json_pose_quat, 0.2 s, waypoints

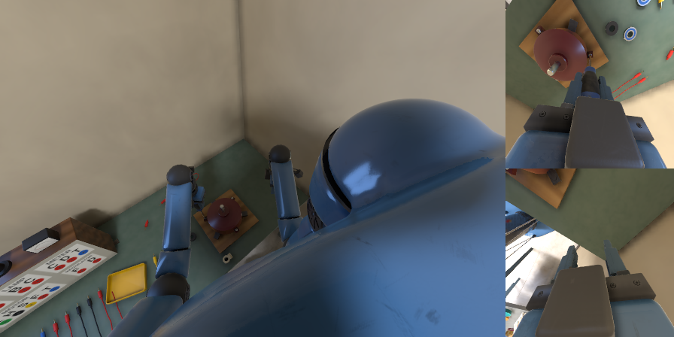R 352 -379 201, 0 0 -100, 75 -66 0, 52. L 480 -65 216, 0 -1 -100, 70 71 0, 30. Base. Camera 86 -44 951, 44 -35 -83, -62 -78 0
{"right": {"position": [0.352, -0.379, 0.201], "rotation": [0.000, 0.910, 0.415, 0.000], "gripper": 0.052}, "left": {"position": [0.480, -0.065, 0.216], "rotation": [0.002, 0.381, 0.925, -0.002], "gripper": 0.030}, "base": [0.000, 0.000, 0.000]}

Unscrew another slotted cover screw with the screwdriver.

{"right": {"position": [0.352, -0.380, 0.201]}, "left": {"rotation": [0.002, 0.382, 0.924, -0.002], "gripper": 0.020}}
